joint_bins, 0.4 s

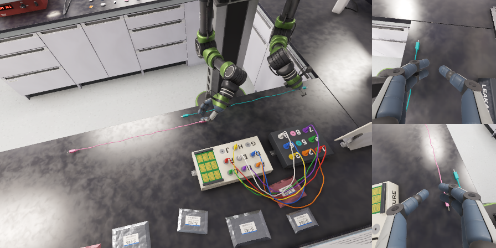R joints -5 -6 119 136 73 -3, 464 -352 106, -5 -67 -74, -99 15 -7, 20, tips 0 -19 145, 12 17 146, -12 18 146. L joints -34 0 115 130 92 7, 451 157 106, -2 64 -77, 100 1 -2, 20, tips 0 19 145, 12 -18 147, -12 -18 147. Torso joints 653. Base. Camera 972 -511 920, -51 7 -86, 24 97 -6

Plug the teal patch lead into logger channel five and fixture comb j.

131 107 130 132 112 79 40 128 128 128 128 128 128 128 128 128 125 112 123 117 122 99 39 128 128 128 128 128 128 128 128 128 128 128 128 128
